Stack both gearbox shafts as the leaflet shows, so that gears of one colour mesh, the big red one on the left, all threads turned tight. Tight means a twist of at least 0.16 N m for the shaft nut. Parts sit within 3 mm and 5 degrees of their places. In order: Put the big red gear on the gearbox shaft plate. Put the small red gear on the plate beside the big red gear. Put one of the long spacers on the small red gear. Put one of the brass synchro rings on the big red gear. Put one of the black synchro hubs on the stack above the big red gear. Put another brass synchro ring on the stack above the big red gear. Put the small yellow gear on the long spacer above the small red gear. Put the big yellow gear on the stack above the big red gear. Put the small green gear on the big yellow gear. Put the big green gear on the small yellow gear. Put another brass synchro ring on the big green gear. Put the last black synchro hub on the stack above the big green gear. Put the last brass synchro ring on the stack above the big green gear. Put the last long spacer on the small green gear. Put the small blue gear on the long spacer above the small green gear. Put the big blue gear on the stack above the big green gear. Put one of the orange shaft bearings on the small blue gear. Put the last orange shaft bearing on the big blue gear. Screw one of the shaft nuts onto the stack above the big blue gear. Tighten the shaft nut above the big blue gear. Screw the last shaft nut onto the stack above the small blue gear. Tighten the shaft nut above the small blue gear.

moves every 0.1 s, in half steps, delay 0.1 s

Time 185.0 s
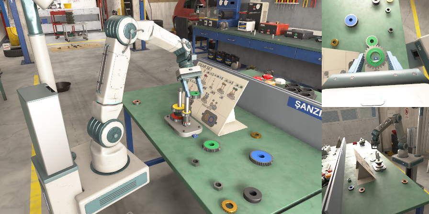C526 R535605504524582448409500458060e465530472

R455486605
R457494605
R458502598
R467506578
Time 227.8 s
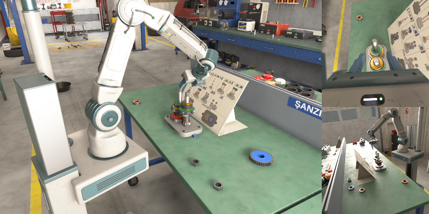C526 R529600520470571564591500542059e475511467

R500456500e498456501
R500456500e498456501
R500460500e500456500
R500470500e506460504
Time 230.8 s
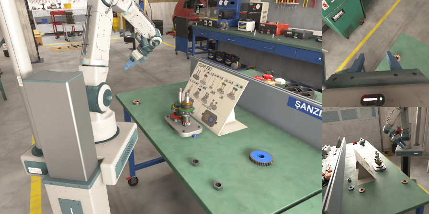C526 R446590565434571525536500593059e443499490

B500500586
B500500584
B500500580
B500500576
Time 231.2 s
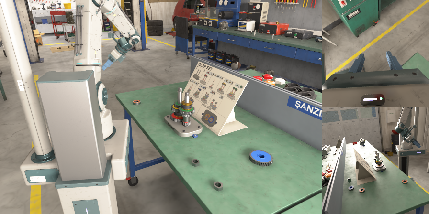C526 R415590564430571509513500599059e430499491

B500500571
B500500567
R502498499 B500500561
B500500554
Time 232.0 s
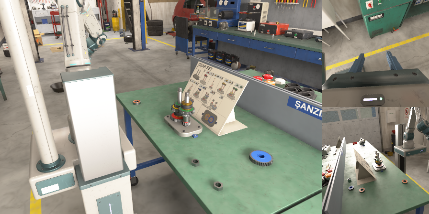C526 R375589551431571485479500598059e415499487

R503500501 B500500517
B500500509
B503500503
B512500500
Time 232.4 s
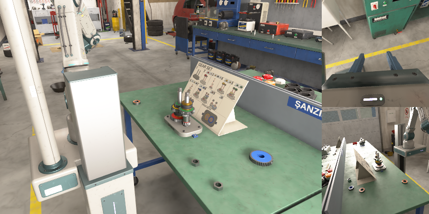C526 R370589549432571482475500597059e413499487

B526500499
B540500499
R498504505500500500500 B552500498
R499502503 B560500499
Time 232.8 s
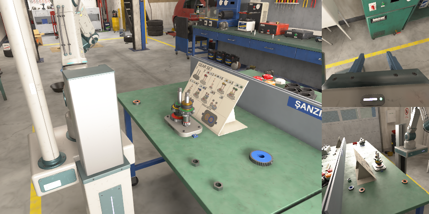C526 R365589559431571482475500597059e406499500

B564500499
B565500499
B564500499
B559500499
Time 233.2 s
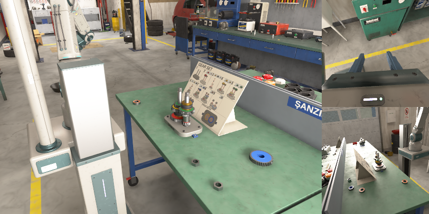C526 R352590583431571483475500597059e393499523

B551500499
B540500499
B527500500
B513500500
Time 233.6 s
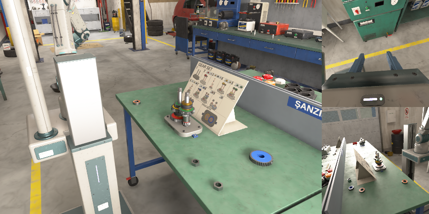C526 R343590600431571483476500597059e384499539

B506500495
B510500485
B521499471
R499502507 B532499457
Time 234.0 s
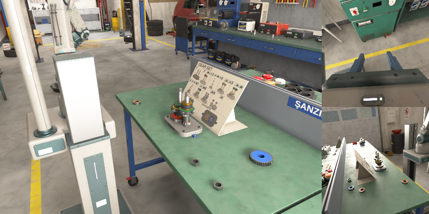C526 R344589605431571485478500598059e384499543

R501502506 B541498446
B548497438
B554496429
B558496424
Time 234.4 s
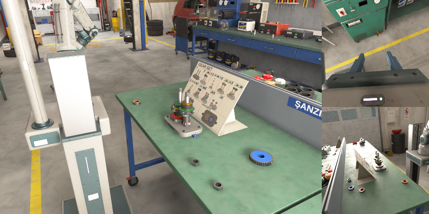C526 R355589629429571496494500600059e386499563

R503500501 B561495421
B561495420
B560495421
B558496426
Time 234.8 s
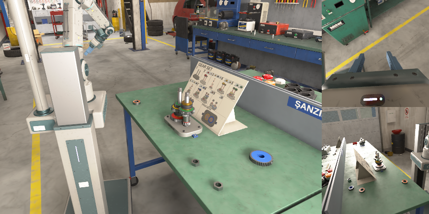C526 R379589660430571512517500599059e393499589

B554496432
R500500500 B548497439
B541497447
B532498459
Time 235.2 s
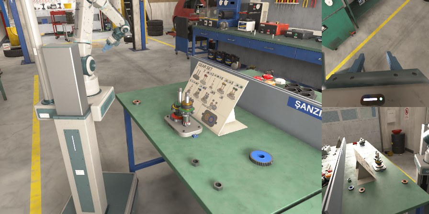C526 R404590682434571525536500593059e403499608

B523499471
R497498497 B513499486
R495498498
hold
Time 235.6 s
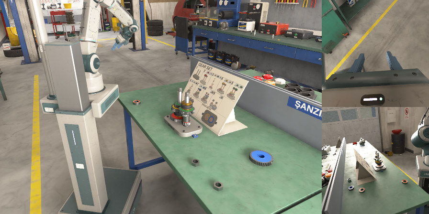C526 R414590689436571530543500590059e406499614

hold
hold
hold
hold
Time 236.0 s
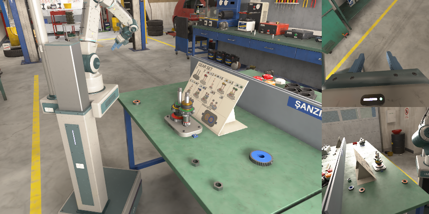C526 R413589689436571530542500591059e406499613

hold
hold
hold
hold
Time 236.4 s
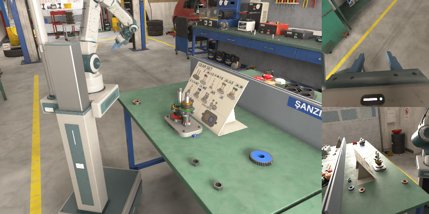C526 R413589689436571530543500590059e406499613

R512504492500492500500
R529512482500484500500
R556524468500474500500
R575532458500466500500
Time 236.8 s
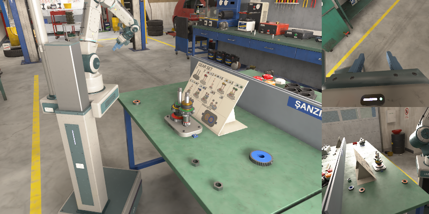C526 R417591686434571526536500593059e410501617

R589538449500462500500
R595540447500462500500
R596540444498464501500
R596540446498464501500
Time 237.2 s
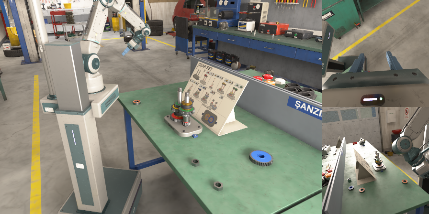C526 R436599676430571508510500599059e422509627

R598542445500462500500
R598542445500462500500
R598540445500462500500
R598538445499462498500
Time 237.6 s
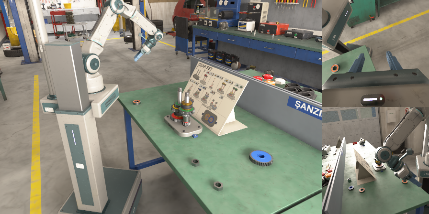C526 R456607664430570489484500599059e436520633

R598538445499462498500
R598538445500462500500
R601540446500462500500
R601538446500460500500
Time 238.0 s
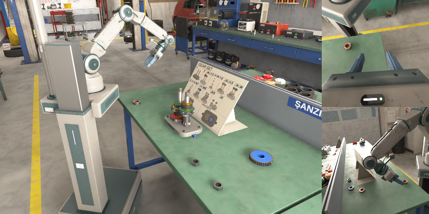C526 R477615653435570470458500591059e448532636

R601538446499460498500
R601536446501460497500
R600536449501460497500
R600534449500460500487
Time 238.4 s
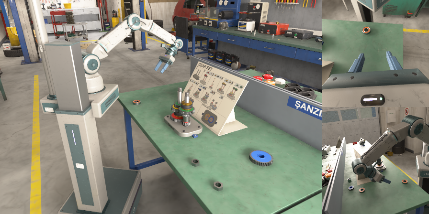C526 R498622642446571454434500575059e459545635

R599534451500460500500
R597532452499460498500
R595530453501458497500
R594530456501458497500
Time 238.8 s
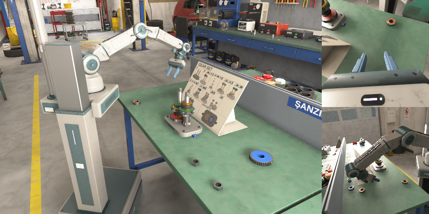C526 R518629631461570440416500554046e467557633

R594528456501458497500
R590526457499460498500
R589524458500460500500
R588524461502458499500
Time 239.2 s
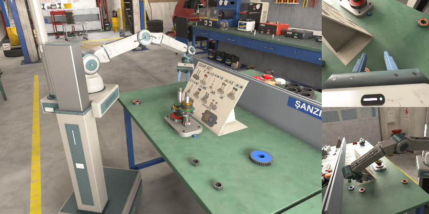C526 R537635622480570432404499528046e472567630

R588522463501458497500
R585520464501458497500
R583520465501460497500
R582518468501460497500
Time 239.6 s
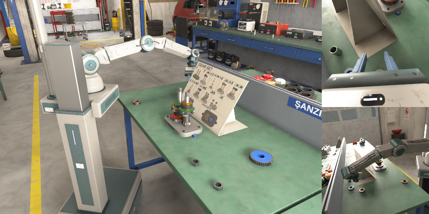C526 R555640614500570429400499499046e476573626

R578516469501460497500
R575514473502458499500
R574512474502458499500
R572512474501458497500
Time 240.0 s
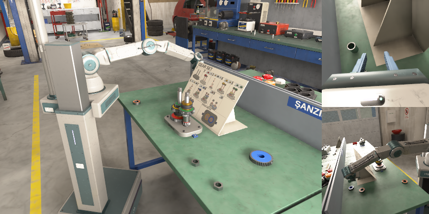C526 R570643607520571432404499471046e479575621

R570510475501460497500
R566508477502460499500
R560506482502462499500
R552504483501466497500
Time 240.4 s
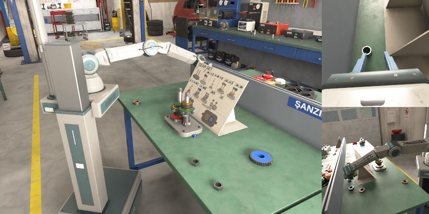C526 R585645601538571441416499445046e481575616

R543502488501472497500
R533500490500478500500
R517500494500486500500
hold
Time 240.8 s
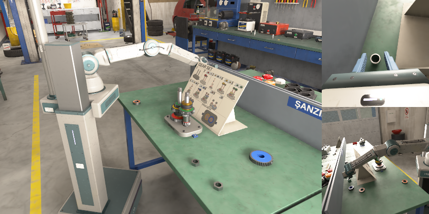C526 R593646599549571449428499431046e483575612

hold
R501500502
hold
hold
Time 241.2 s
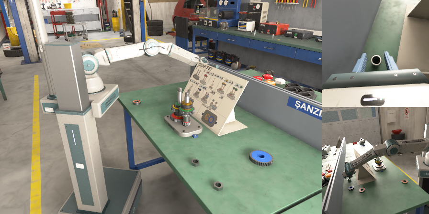C526 R593646599550571449429500430046e483575612

R497516499
R497532499
R499546498
R499546498
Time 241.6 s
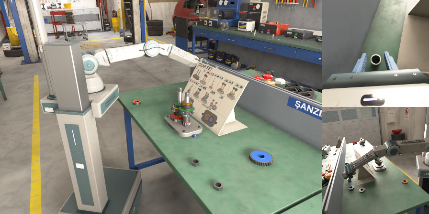C526 R593650599550571450429500430046e483578612

R499538498
R500522500
R500510500
hold
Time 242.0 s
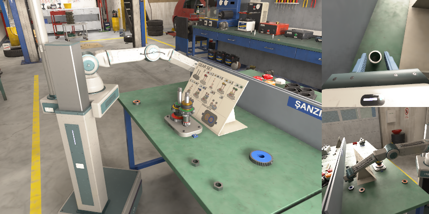C526 R593657599550571449429500430046e484583612

hold
R500498500500500500475
hold
hold
